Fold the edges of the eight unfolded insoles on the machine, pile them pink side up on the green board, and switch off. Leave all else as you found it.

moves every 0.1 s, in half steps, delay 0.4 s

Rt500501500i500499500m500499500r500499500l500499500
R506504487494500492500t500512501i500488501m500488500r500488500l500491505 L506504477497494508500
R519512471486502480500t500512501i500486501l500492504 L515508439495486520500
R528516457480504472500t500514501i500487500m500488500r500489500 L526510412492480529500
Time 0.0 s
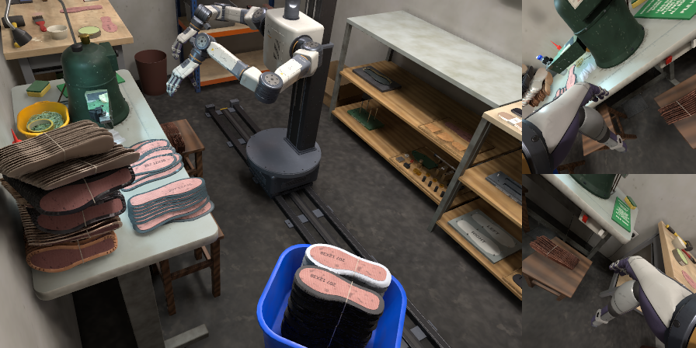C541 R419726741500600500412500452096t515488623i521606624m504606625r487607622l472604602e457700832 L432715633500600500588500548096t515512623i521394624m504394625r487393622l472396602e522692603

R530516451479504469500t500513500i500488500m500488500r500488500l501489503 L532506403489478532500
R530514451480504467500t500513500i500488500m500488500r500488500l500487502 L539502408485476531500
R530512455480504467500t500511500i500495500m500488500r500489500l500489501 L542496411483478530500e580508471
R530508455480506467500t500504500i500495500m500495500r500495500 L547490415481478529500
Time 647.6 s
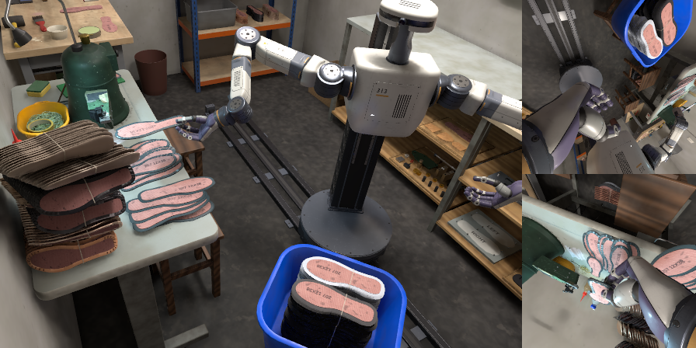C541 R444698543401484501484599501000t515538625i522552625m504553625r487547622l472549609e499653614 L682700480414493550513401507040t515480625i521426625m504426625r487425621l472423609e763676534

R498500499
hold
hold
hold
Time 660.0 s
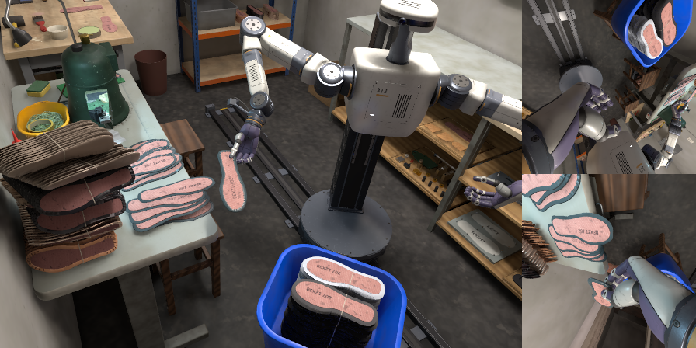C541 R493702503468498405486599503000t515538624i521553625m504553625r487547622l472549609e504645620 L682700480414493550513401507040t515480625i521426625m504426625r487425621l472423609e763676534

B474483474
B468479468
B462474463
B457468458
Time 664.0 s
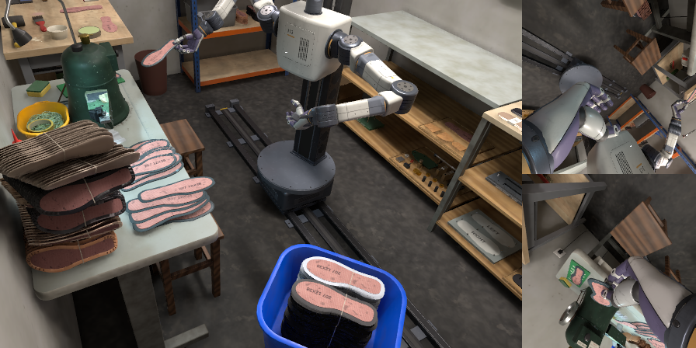C541 R411702715416498446491599511000t515538624i521553625m505553625r487547622l472549609e491645800 L545700580464493593514401498040t515480625i521426625m504426625r487425621l472423609e642676572

hold
hold
hold
hold
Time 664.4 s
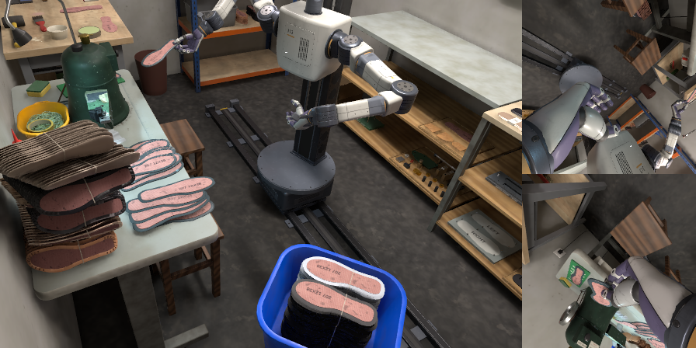C541 R411702715416498446491599511000t515538624i521553625m505553625r487547622l472549609e491645800 L545700580464493593514401498040t515480625i521426625m504426625r487425621l472423609e642676572

hold
hold
hold
hold
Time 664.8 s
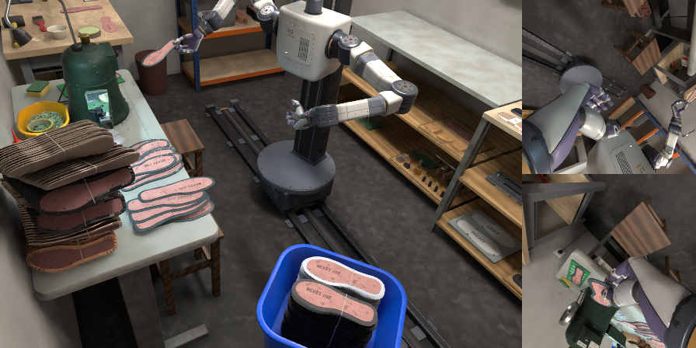C541 R411702715416498446491599511000t515538624i521553625m505553625r487547622l472549609e491645800 L545700580464493593514401498040t515480625i521426625m504426625r487425621l472423609e642676572

hold
hold
hold
hold
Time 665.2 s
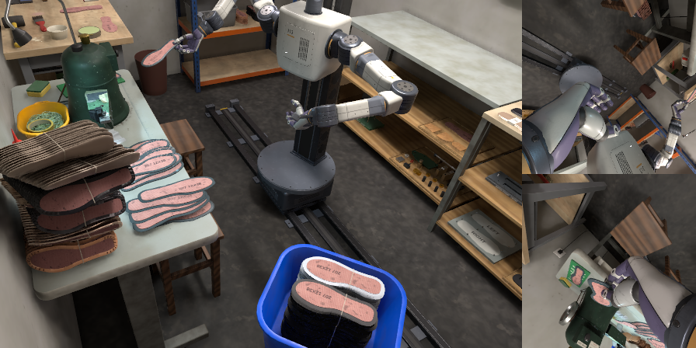C541 R411702715416498446491599511000t515538624i521553625m505553625r487547622l472549609e491645800 L545700580464493593514401498040t515480625i521426625m504426625r487425621l472423609e642676572

hold
hold
hold
hold
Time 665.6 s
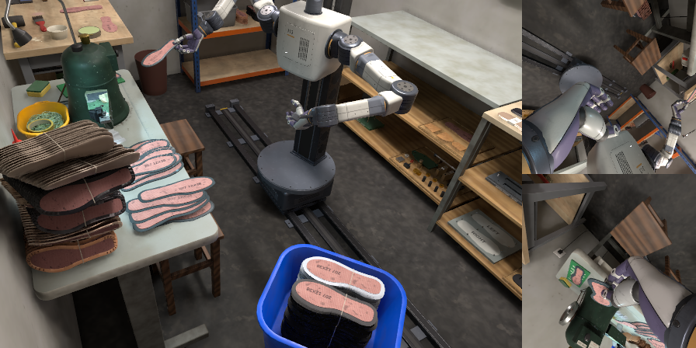C541 R411702715416498446491599511000t515538624i521553625m505553625r487547622l472549609e491645800 L545700580464493593514401498040t515480625i521426625m504426625r487425621l472423609e642676572

hold
hold
hold
R469516498495514496500
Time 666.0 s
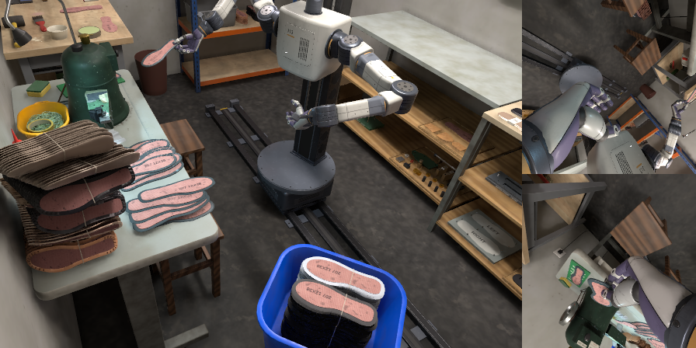C541 R411702715416498446491599511000t515538624i521553625m505553625r487547622l472549609e491645800 L545700580464493593514401498040t515480625i521426625m504426625r487425621l472423609e642676572

R438532495490530492500
R418544493489538490500
R416544492489538488500
R419542491489536490500
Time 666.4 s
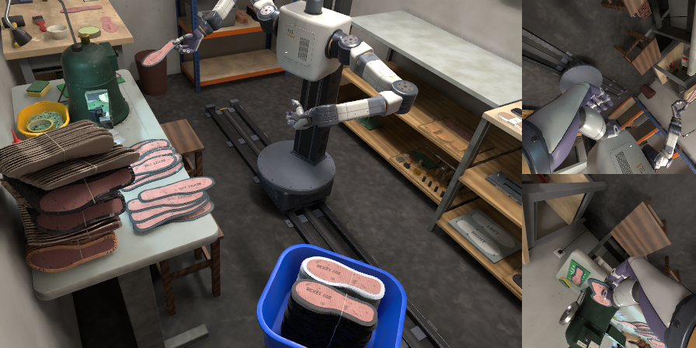C541 R411702715416498446491599511000t515538624i521553625m505553625r487547622l472549609e491645800 L545700580464493593514401498040t515480625i521426625m504426625r487425621l472423609e642676572

R419542489491532490500
R415548483492524493500
R411554475495516496500
R411558469
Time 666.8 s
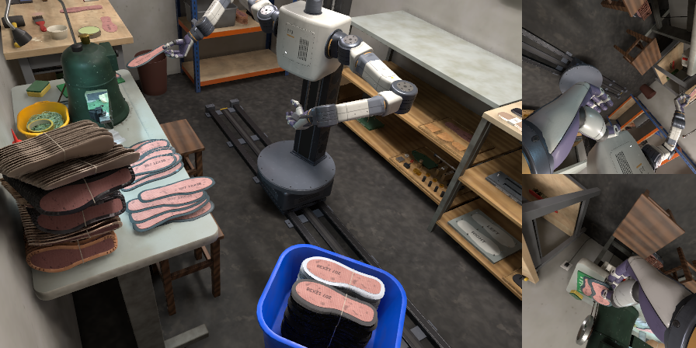C541 R396710715406501466499600505000t515538624i521553625m505553625r487547622l472549609e476655794 L545700580464493593514401498040t515480625i521426625m504426625r487425621l472423609e642676572

R416558467
R431552472500500500500
R447548475
R465538484
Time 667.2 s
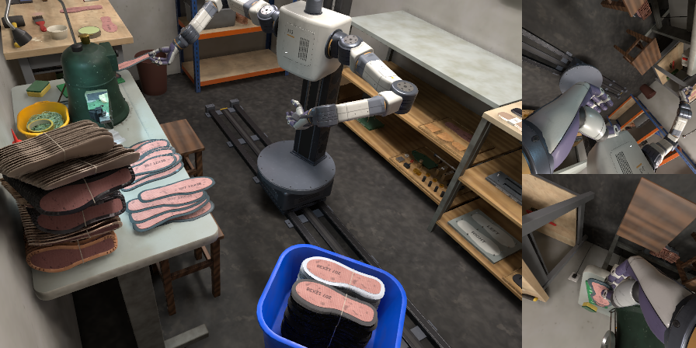C541 R379719712402504483504600499000t515538624i521553625m505553625r487547622l472549609e462664784 L545700580464493593514401498040t515480625i521426625m504426625r487425621l472423609e642676572

R478532490
R491518495
hold
R500500500
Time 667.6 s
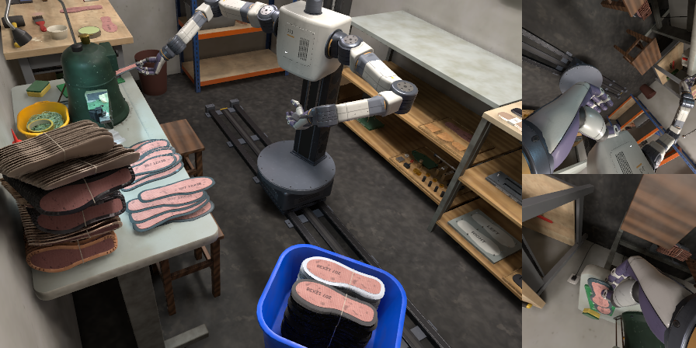C541 R364730707401504484504600499000t515539624i521553625m505553625r487547622l472549609e453672773 L545700580464493593514401498040t515480625i521426625m504426625r487425621l472423609e642676572

hold
hold
hold
Rt501508498i499496499m500497499
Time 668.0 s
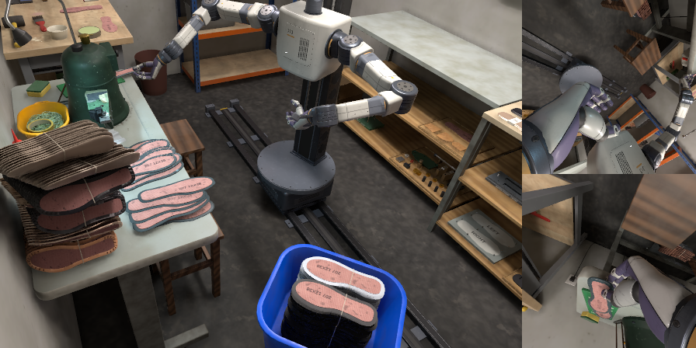C541 R361734705401504484504600499000t515539624i521553625m505553625r487547622l472549609e451674770 L545700580464493593514401498040t515480625i521426625m504426625r487425621l472423609e642676572

Rt500501500i500499500m500499500
Rt500498500i500502500m500502500r500502500l500502500
Rt500496500i500504500m500504500r500505500l499504500
Rt500491499i500511500m500511500r500514500l499509500
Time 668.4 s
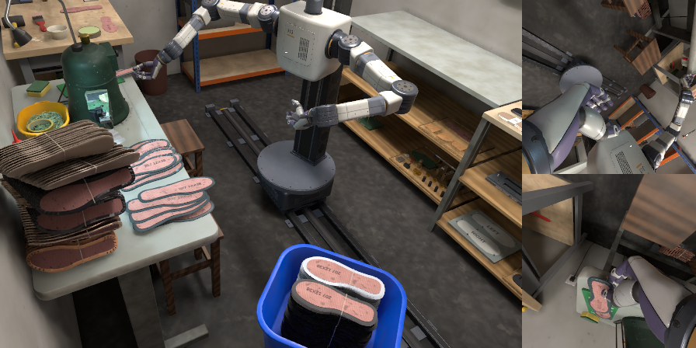C541 R361734705401504484504600499000t515539624i521553626m505553625r487547622l472549609e451674770 L545700580464493593514401498040t515480625i521426625m504426625r487425621l472423609e642676572

Ri500511500r500512500l500516501
Rt500495500i500507500r501507499l501513500
Rr500507500
Rr500505500l501503499
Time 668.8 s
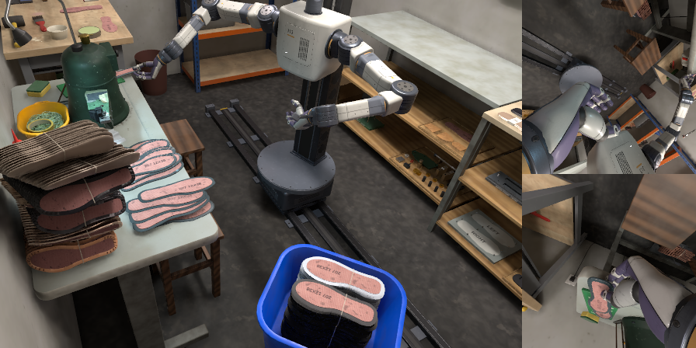C541 R361734705401504484504600499006t515535625i521556626m505557626r487551622l472552609e451674770 L545700580464493593514401498040t515480625i521426625m504426625r487425621l472423609e642676572

Rl500502500
hold
hold
hold
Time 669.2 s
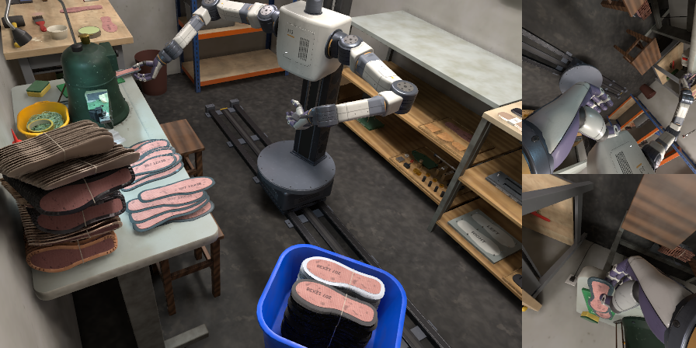C541 R361734705401504484504600499021t515529624i521565626m505565626r488561621l472566609e451674770 L545700580464493593514401498040t515480625i521426625m504426625r487425621l472423609e642676572

hold
R509498503502498494500
R529496508508490484500
R545490511513484475500
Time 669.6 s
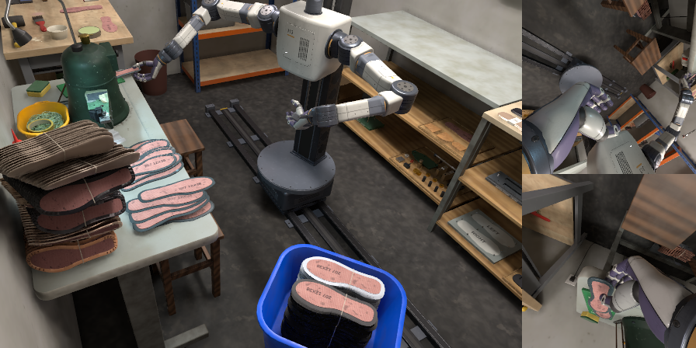C541 R361734705401504484504600499021t515529624i521565626m505565626r488565621l472568609e451674770 L545700580464493593514401498040t515480625i521426625m504426625r487425621l472423609e642676572

R551490511516480472500
R543488515516480472500
R522488527516482472500
R499484538516482472500
